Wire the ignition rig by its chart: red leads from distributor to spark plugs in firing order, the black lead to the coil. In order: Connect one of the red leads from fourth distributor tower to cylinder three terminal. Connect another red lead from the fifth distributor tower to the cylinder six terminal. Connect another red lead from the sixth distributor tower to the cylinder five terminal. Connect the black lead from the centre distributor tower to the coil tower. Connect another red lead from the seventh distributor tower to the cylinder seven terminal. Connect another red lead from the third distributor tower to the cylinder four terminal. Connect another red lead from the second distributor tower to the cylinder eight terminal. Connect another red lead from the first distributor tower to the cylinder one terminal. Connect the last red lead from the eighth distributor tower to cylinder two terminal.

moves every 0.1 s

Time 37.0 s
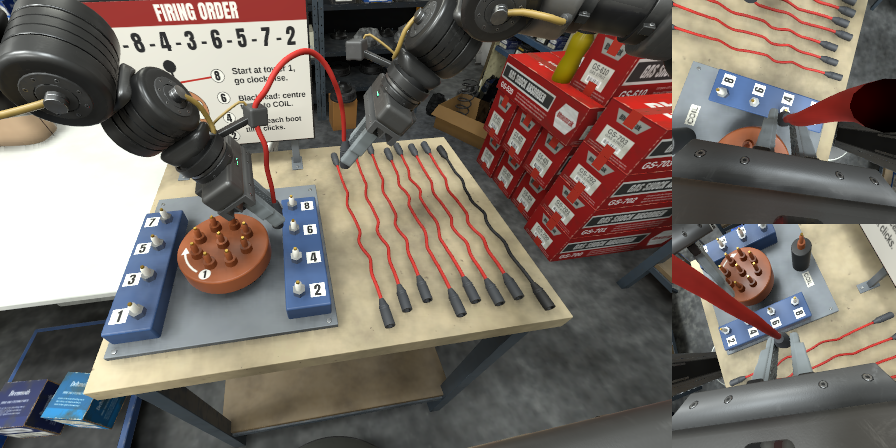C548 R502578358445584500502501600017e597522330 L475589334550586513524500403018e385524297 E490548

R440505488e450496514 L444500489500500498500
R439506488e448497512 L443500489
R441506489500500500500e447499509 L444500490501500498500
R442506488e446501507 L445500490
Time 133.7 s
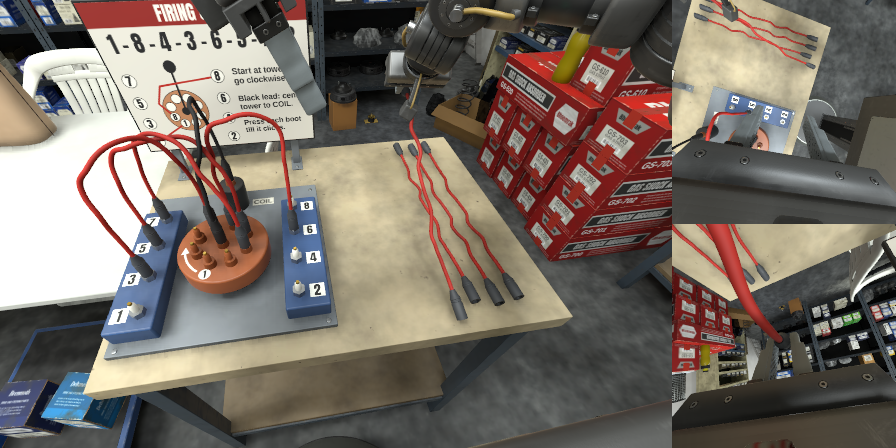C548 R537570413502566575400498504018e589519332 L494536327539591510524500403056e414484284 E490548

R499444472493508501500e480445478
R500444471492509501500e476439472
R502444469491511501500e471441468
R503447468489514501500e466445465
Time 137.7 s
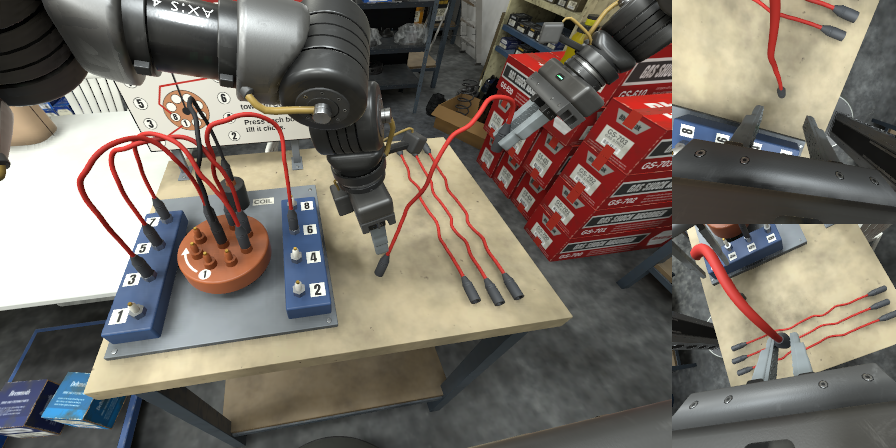C548 R572575366444583501502500600018e632520304 L517597331524597506524500403056e444512308 E490548

hold
hold
L504518504497500499484
R500499500 L509535508494500498478
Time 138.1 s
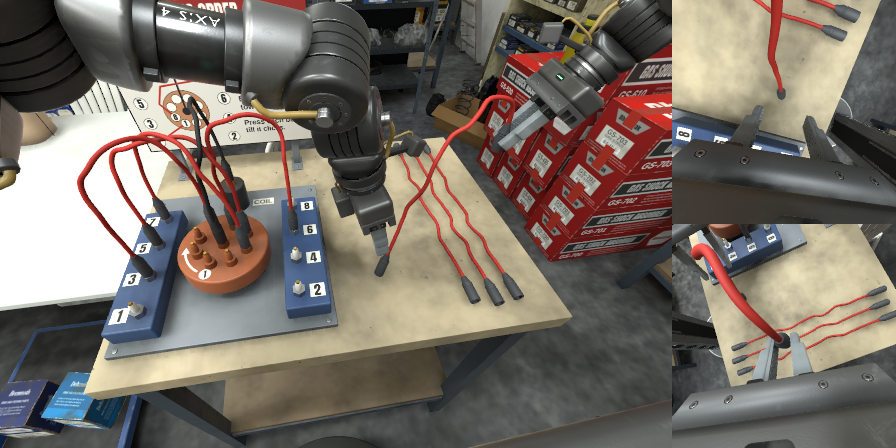C548 R573575367444583501502500600018e632520305 L518601332524597504524498403056e444514309 E490548

L512547509492500497500
L513546509493499497483
L511542504e513531508
L509534500499500499500
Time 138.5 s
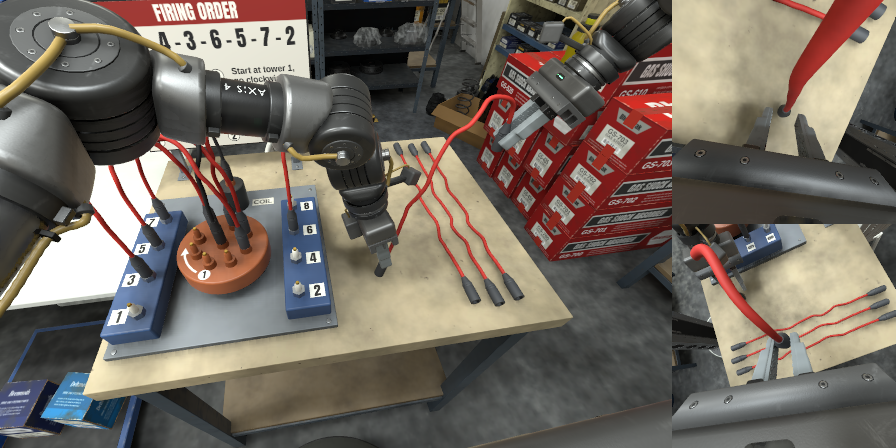C548 R573575366444583501502500600018e632520304 L523619334527596496524489404032e449529313 E490548

L506523498
L504513499500500500500
L502506500
hold
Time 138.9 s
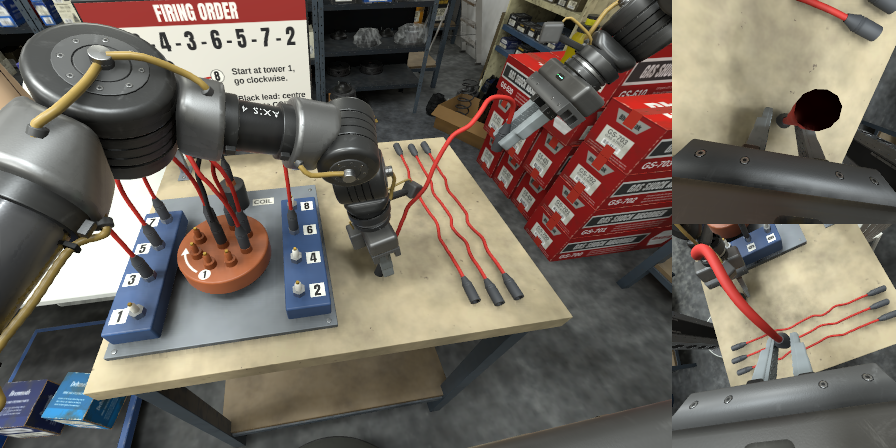C548 R573575366444583501502500600018e632520304 L525624334527596496524489404032e452533314 E490548

hold
L499499500500500500468
hold
hold
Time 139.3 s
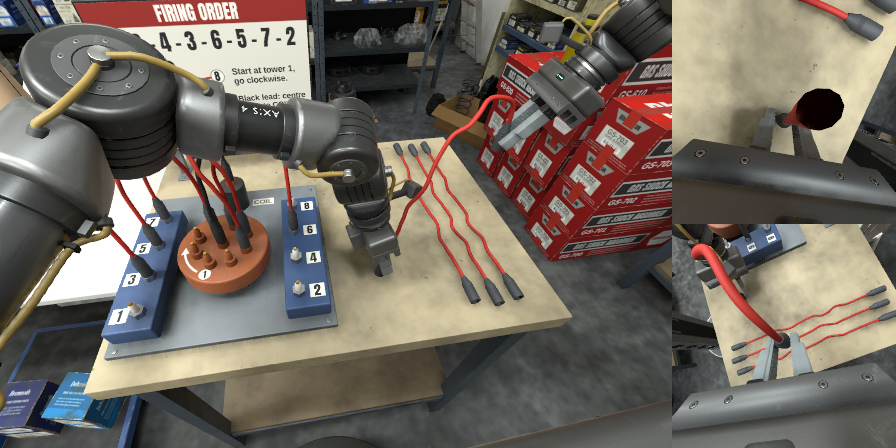C548 R573575367444583501502500600018e632520304 L525624335527596496524489403019e452534314 E490548

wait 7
L500500499
hold
hold
hold
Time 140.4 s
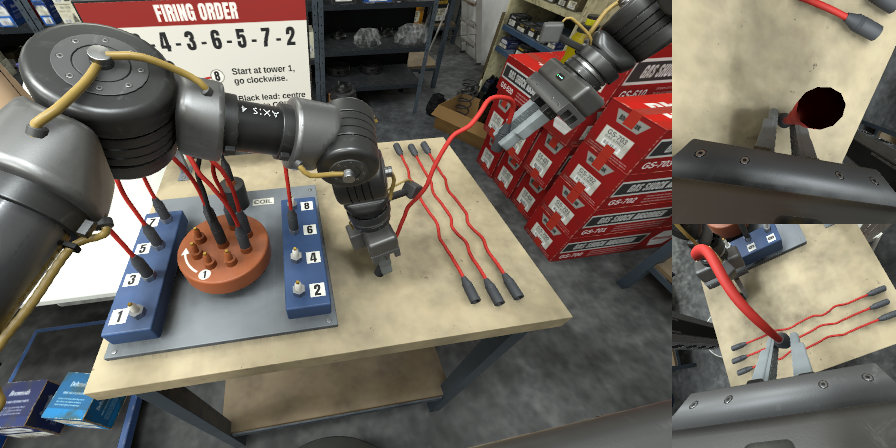C548 R573575367444583501502500600018e632520304 L524624334527596496524489403018e451534314 E490548

R499500500 L498477497502495499500
L496455494503490498500
R498499499 L494439493504488498500e480460491
L494440492504488498500e483459488
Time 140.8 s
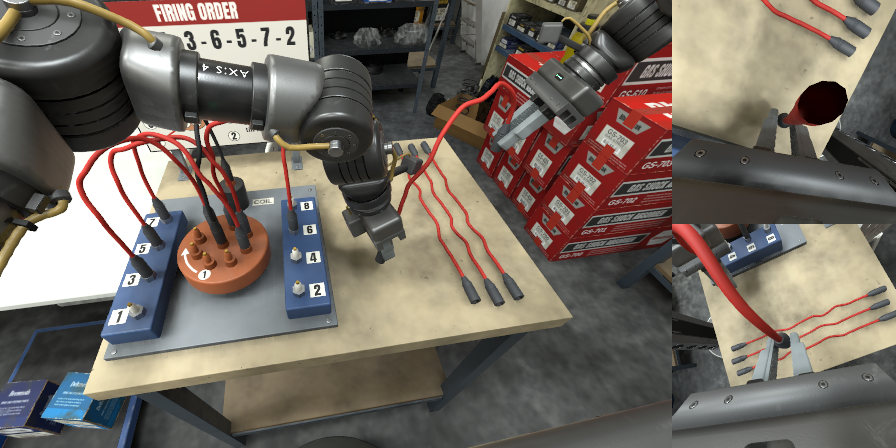C548 R572575367444583501502500600018e632520304 L523607332529596503536492407018e446525313 E490548

R498499499 L495440493504488498500e486459485
R499500499 L496441493503488498500e487462484
R498500500 L495441493503487498500e489463482
R496500499 L494440493504487498500e490462480
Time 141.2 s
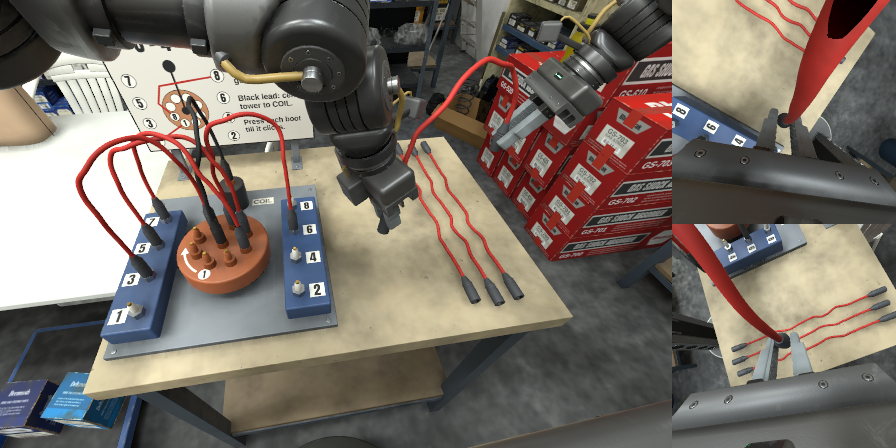C548 R571575366444583501502500600018e632520304 L521583330531594514551496414018e440509306 E490548

R483500496 L493442492504488498500e491464479
R469499493 L491445493503488498500e491466478
R454499490500500499500 L486451494503488498500
R445499488 L479456495503488498500
